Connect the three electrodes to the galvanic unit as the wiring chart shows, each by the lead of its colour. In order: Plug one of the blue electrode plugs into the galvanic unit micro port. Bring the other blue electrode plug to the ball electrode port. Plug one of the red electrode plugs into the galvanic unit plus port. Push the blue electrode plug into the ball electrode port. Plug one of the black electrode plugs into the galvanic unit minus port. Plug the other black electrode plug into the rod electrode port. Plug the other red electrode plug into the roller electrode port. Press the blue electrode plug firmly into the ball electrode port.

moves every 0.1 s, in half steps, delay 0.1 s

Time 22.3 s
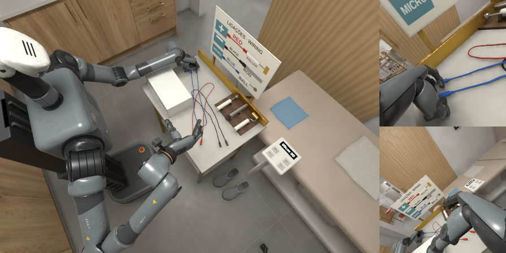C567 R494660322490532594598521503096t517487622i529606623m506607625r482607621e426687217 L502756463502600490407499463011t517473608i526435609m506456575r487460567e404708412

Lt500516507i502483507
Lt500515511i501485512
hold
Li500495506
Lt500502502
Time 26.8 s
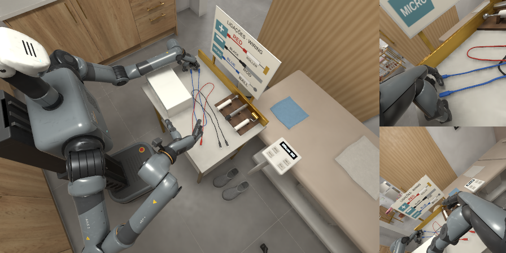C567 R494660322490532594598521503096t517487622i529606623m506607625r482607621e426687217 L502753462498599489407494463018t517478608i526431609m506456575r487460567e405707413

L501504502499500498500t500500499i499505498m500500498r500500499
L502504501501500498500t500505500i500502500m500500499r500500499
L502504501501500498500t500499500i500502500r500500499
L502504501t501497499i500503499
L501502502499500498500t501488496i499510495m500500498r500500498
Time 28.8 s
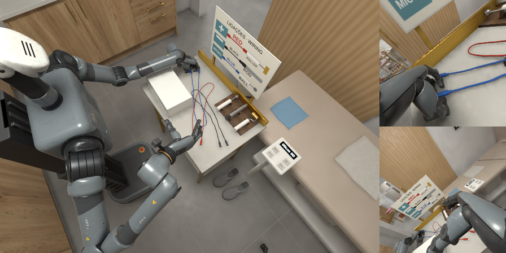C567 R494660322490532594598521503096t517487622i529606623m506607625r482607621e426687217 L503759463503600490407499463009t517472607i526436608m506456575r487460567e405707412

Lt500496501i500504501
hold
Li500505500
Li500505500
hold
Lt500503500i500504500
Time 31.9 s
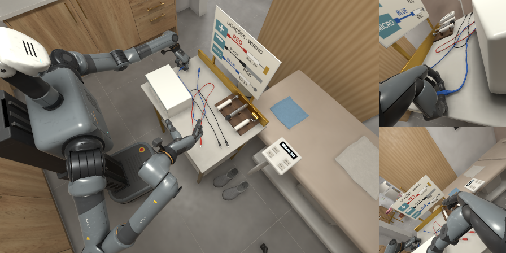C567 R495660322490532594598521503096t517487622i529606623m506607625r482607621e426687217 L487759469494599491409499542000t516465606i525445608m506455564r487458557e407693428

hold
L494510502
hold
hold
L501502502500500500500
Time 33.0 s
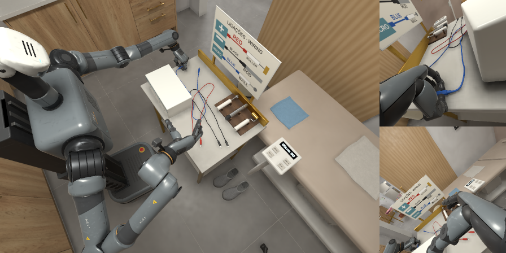C567 R494660322490532594598521503096t517487622i529606623m506607625r482607621e426687217 L485759470494599491413499549000t516465606i525445608m506455564r487458557e409690429

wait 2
Lt502494498i499506497
Lt501500500i500501500
Lt500501500i500499500
Lt500502500i500499500
Li500498499
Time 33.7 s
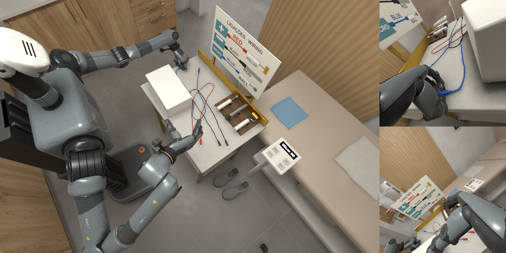C567 R494660322490532594598521503096t517487622i529606623m506607625r482607621e426687217 L485759470494599491413499549001t516467607i525444608m506455564r487458557e409690429

hold
Lt500501500
hold
L498504501503500497500t500501500
L498506499507500489500
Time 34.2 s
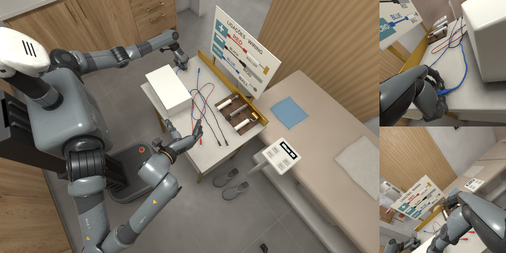C567 R494660322490532594598521503096t517487622i529606623m506607625r482607621e426687217 L485759470494599491413499549003t516468606i525442607m506455564r487458557e409690429

L495508497513500481500
L495508497518500476500
L496506499520498471500
L498506499520498471500i500501501
L498506499520498471500
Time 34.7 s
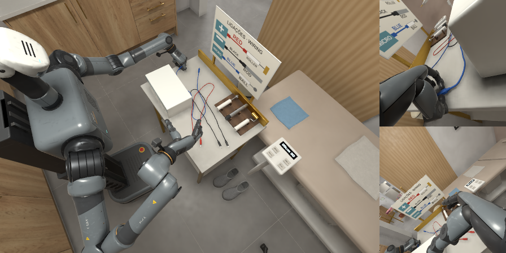C567 R494660322490532594598521503096t517487622i529606623m506607625r482607621e426687217 L485759471512599505413508549003t516468605i525442607m506455564r487458557e396703425

L498506501522498470500t500502502
L498508501522498470500
L498508501523500472500
L499510502525500473500
L499510502528498477500t500502503
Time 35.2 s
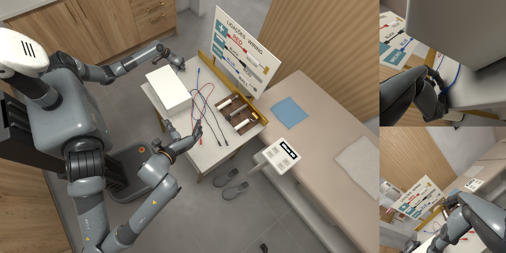C567 R494660322490532594598521503096t517487622i529606623m506607625r482607621e426687217 L486758471537590525416520551002t516468605i525443608m506455564r487458557e383713417

L501510502530498480500
L501512502530498480500
L499512502528498483500t500502502i500499500
L499512502525498486500
L499512502516500491500
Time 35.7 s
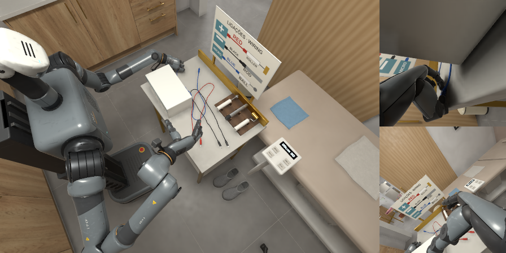C567 R494660322490532594598521503096t517487622i529606623m506607625r482607621e426687217 L486757471552571548419521555003t516469607i525443607m506455564r487458557e375718409

L499512502507500496500
Lt500501500
Li500499502
hold
Lt502494501i500502503m500501511r500502510
Lt502494500
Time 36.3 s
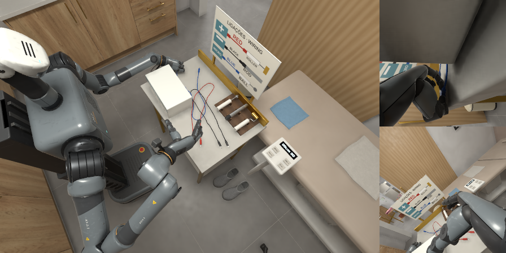C567 R494660322490532594598521503096t517487622i529606623m506607625r482607621e426687217 L486757472555565553420521557004t516469607i525443606m506455564r487458557e374719407

Lt501499500i500500502
L499512504t502495497i500502499m500500502r500500502
Lt502489494i499507496m500500497r500500497
Lt503484492i499511494
Lt503486493m500500497
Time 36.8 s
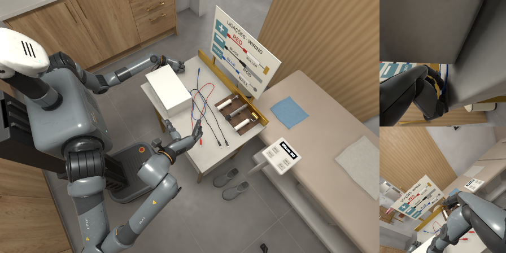C567 R494660322490532594598521503096t517487622i529606623m506607625r482607621e426687217 L486757472555565553420521557000t517466607i525443607m506456574r487460566e374719407

Lt503485493i499512494m500500497r500500497
Lm500500497
Lm500500497r500500497
Lm500500497r500500497
hold
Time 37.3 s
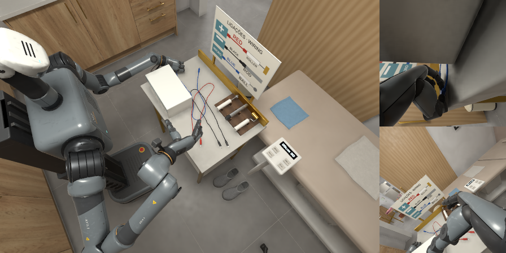C567 R494660322490532594598521503096t517487622i529606623m506607625r482607621e426687217 L486757472555565553420521556000t515466607i525443607m506456568r487460561e374719407

Lm500500497r500499498
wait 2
Lm500499498r500499499
hold
Le486492521
Lr500499499e467478550
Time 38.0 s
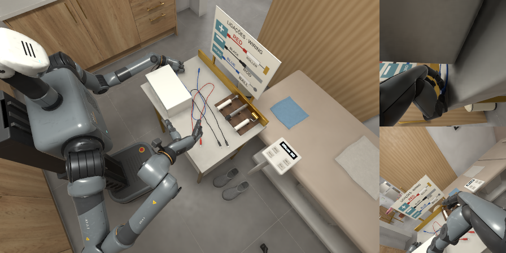C567 R494660322490532594598521503096t517487622i529606623m506607625r482607621e426687217 L486757472555565553420521556000t515465607i525443607m506455564r487458558e374719407

Le460466567
Le463458570
L499512502e470454568
Le480450565
Le488450558
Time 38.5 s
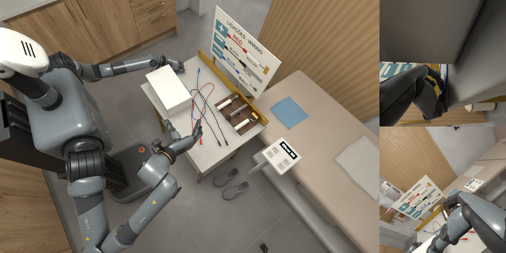C567 R494660322490532594598521503096t517487622i529606623m506607625r482607621e426687217 L486757472555565553420521556000t515465607i525443607m506455563r486457557e365710423

L499514502e494452550
Le498460540
L497514505e501468531
Le503476522
Le504482513
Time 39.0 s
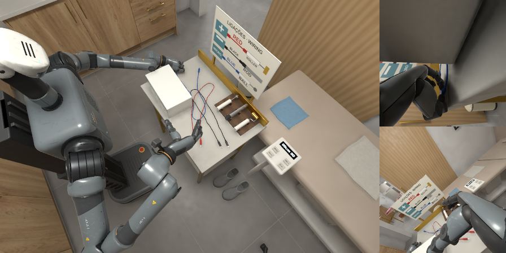C567 R494660322490532594598521503096t517487622i529606623m506607625r482607621e426687217 L486756472555564553420521557000t515465607i525443607m506455563r486457557e363699435

hold
hold
hold
hold
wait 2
Le507508496
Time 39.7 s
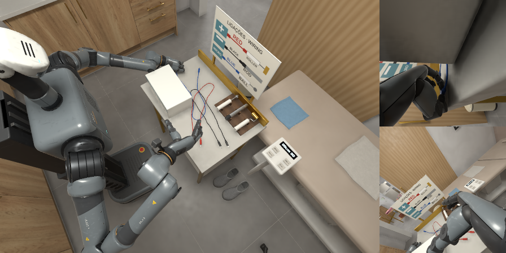C567 R494660322490532594598521503096t517487622i529606623m506607625r482607621e426687217 L487756472555565553421521557000t515465607i525443607m506455563r486457557e363697436

Le508512493
L497512505e508516491
L497510505e507518489
L496498507e502502501
L490484514e497484518
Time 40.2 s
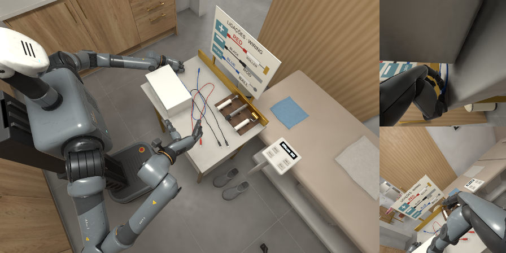C567 R494660322490532594598521503096t517487622i529606623m506607625r482607621e426687217 L486756472555565553420521557000t515465607i525443607m506455563r486457557e363699434

L475474527500498500500e487470527
L459472538498496501500t504491496i499509495e479466527
L443476547497496503500t504492496i499508495e472464523
L431482548497496503500t504494497i500507496e465468517
L424488538497496503500t503492496i499508495e456478507
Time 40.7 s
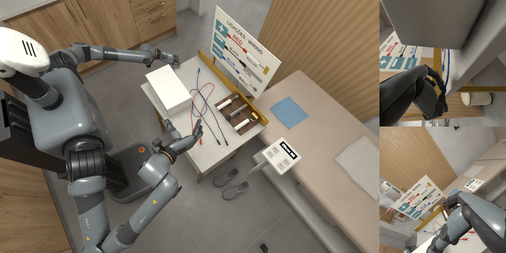C567 R494660322490532594598521503096t517487622i529606623m506607625r482607621e426687217 L476751481552567553418521554000t516465608i525443608m506455563r486457557e356692439

L417492530499494502500t503490495i499509494e447484497
L414494518500492500500t502489494i499510493e442490488
L411496510500490500500t503487494i499512493e442496480
L412498506500490500500t503486493i499513492e442498474
L410498507500492500500e441494470
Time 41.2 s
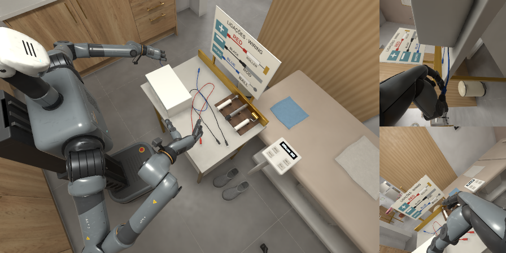C567 R494660322490532594598521503096t517487622i529606623m506607625r482607621e426687217 L453749487547568556415520548000t516466608i525444608m506455563r486457557e339686436

L411498509500492500500e446494468
L410500507500492500500e450494467
L411500502500490500500e450492465
L413498495500492500500e453494462
L412498487500498500500e453486462
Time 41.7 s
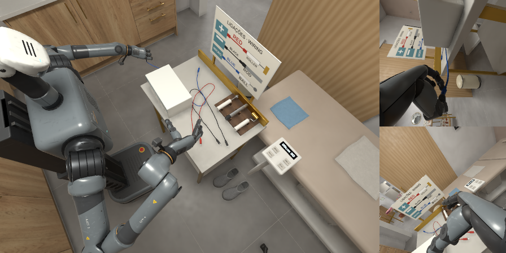C567 R494660322490532594598521503096t517487622i529606623m506607625r482607621e426687217 L429748488543568560411520541000t516466608i525443608m506455563r486457557e322683426

L414498478500506500500e458478467
L417500469500514500500e462472472
L421500461500522500500e468470476
L427500451500524500500e470466478
L436498442500524500500e473464479
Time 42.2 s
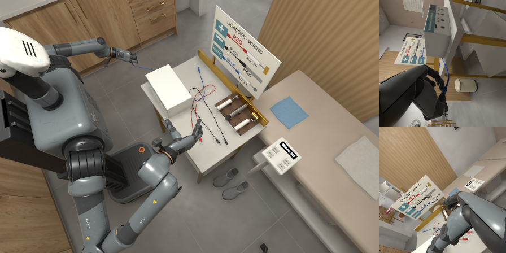C567 R494660322490532594598521503096t517487622i529606623m506607625r482607621e426687217 L406748480549568555416520550000t516465608i525444608m506455563r486457557e309676416

L451498429500526500500e477468480
L470498421500526500500e482474481
L489498416498524501500e487480483
L509498414498522501500e493488490
L522498414500520500500t503489494i499511492e487524456
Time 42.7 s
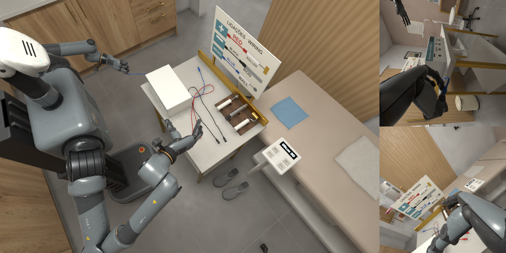C567 R494660322490532594598521503096t517487622i529606623m506607625r482607621e426687217 L398747460559568543429520567000t516465608i525444608m506455563r486457557e302667409

L528496414500520500500t503490495i499510493e488546441
L533494417500520500500t503495498i500506496e495534457
L537494422498518501500e499514484
L541494429498510501500t502495498e499502496
L543494437e499496502
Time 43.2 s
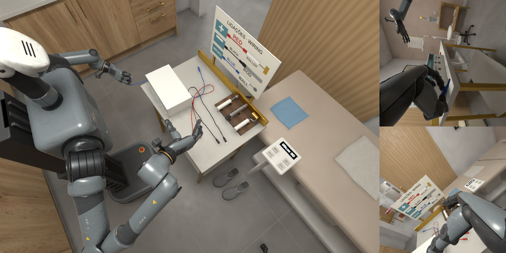C567 R494660322490532594598521503096t517487622i529606623m506607625r482607621e426687217 L407746437566568532441520578000t517466608i525444608m506455563r486457557e300673399

L545490440e502496508
L547490442t502493497i500507496e505498515
L550490443500498500500t502492496i500508495e509494529
L553488446t502494497i500507496e515486550
L553488446500496500500t502492496i500508495e530464583
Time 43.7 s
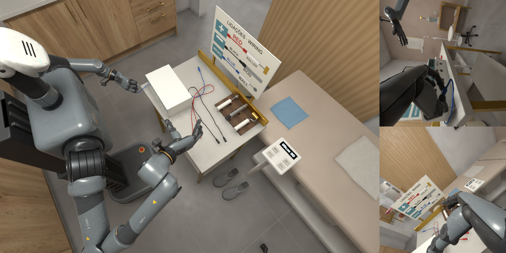C567 R494660322490532594598521503096t517487622i529606623m506607625r482607621e426687217 L420744421565568533440520578000t516466608i525444608m506455563r486457557e301672403

L553490446t502490496i499509494e520516530
L552488444499498498500t502489495i499510493e512564478
L552486444t503487494i499512492e516572476
L544488453t504486493i499513491e538528541
L530494470500498500500e539510551
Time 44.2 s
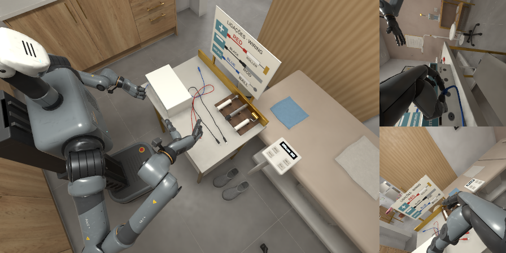C567 R494660322490532594598521503096t517487622i529606623m506607625r482607621e426687217 L434741407565568534439520576000t515466608i525444608m506455563r486457557e306679409

L518500469t505485493i499514491e527502542
Le520506523
hold
hold
Lt504489495i499510493
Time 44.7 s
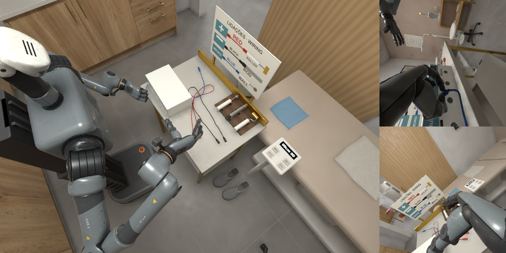C567 R494660322490532594598521503096t517487622i529606623m506607625r482607621e426687217 L437741404565568534438520576000t515466608i525445608m506455563r486457557e311680416

L501498502t504493498i500507496
hold
hold
Lt503493497
hold
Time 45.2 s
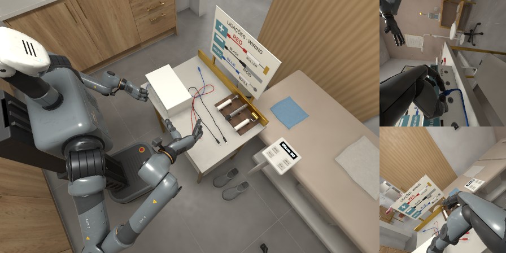C567 R494660322490532594598521503096t517487622i529606623m506607625r482607621e426687217 L437740404565568534439520576000t516466609i525445608m506455563r486457557e311680416

hold
hold
hold
hold
hold
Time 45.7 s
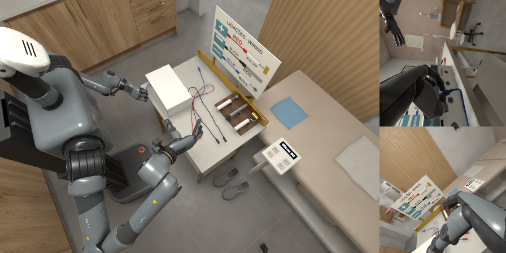C567 R494660322490532594598521503096t517487622i529606623m506607625r482607621e426687217 L437740404565568534439520576000t516466609i525445608m506455563r486457557e311680416

hold
hold
Lt501493497i500503500
Lt499501501i500497504m500501505r500501505
Lt500497501i500500503m500501512r500502510
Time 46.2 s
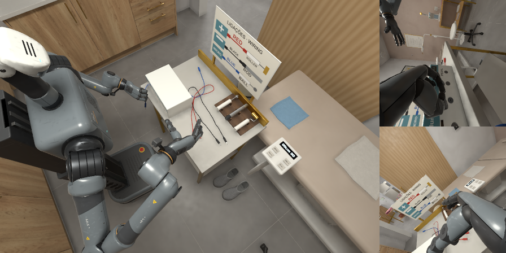C567 R494660322490532594598521503096t517487622i529606623m506607625r482607621e426687217 L437740404565568534439520576000t518461607i524449606m506455563r486457557e311680416

Lt500501500i500499501m500501511
Lt501494497i500505497m500500505r500501504
Lt502488493i499511493m500500498r500500498
Lt503485492i499513492
Lt502488494i499511494m500500497r500500497
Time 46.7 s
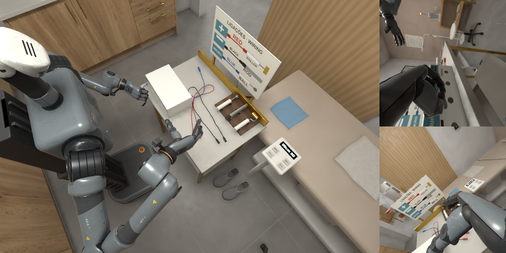C567 R494660322490532594598521503096t517487622i529606623m506607625r482607621e426687217 L437740404565568534439520576000t517459606i524450607m506457572r487459564e311680416

Lt502494497i500506496m500500497r500500497
Lt501499499i500501499m500500497
Lt501501500i500499500m500500497r500500497
Lt501501500i500499500m500500497
Lm500499498r500499499
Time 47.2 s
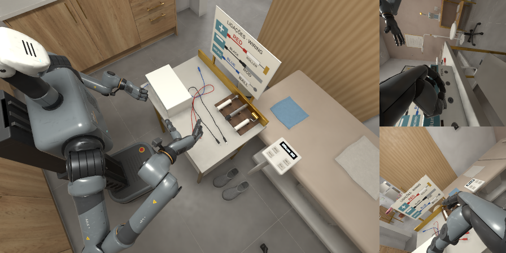C567 R494660322490532594598521503096t517487622i529606623m506607625r482607621e426687217 L437740404565568534439520576000t516460607i524449608m506457568r487459560e311680416

Lm500499500
Lm500500501r500499501
Lm500500502
Li500501500r500500501
Lt501499500
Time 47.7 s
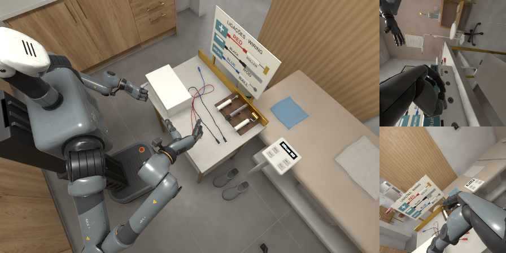C567 R494660322490532594598521503096t517487622i529606623m506607625r482607621e426687217 L437740404565568534439520576000t516460607i524449608m506456568r487458560e311680416

hold
hold
hold
Lr500500501
Lt501498499
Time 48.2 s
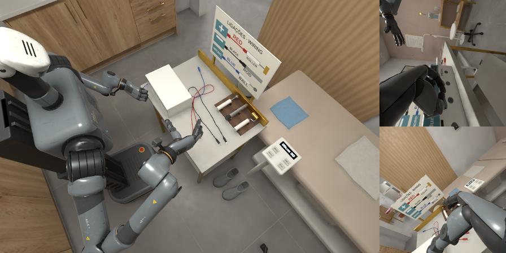C567 R494660322490532594598521503096t517487622i529606623m506607625r482607621e426687217 L437740404565568534439520576000t517460607i524449608m506456568r487458561e311680416

hold
Li500502499
hold
hold
hold
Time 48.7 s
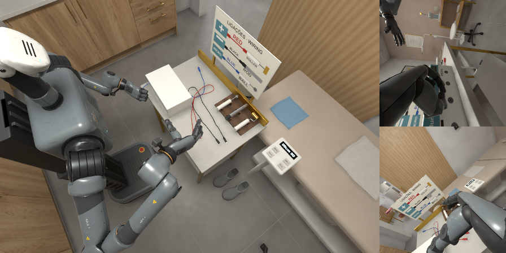C567 R494660322490532594598521503096t517487622i529606623m506607625r482607621e426687217 L437740404565568534439520576000t517460607i524449608m506456568r487458561e311680416

Rm500499500
Rm500488501r501494501
Rm500457489r503467498
Ri500499500m500441465r505439475
Rm500454455r504443454
